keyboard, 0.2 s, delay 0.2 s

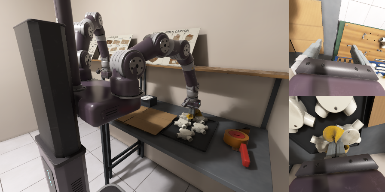R 342 405 865, 17 96 21, -77 0 64, 7. L -297 269 1085, 0 100 0, -77 0 64, 94. Base. Camera 456, 1 30 95, 100 -2 0

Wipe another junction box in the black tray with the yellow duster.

R> a8 r1 w19 x1
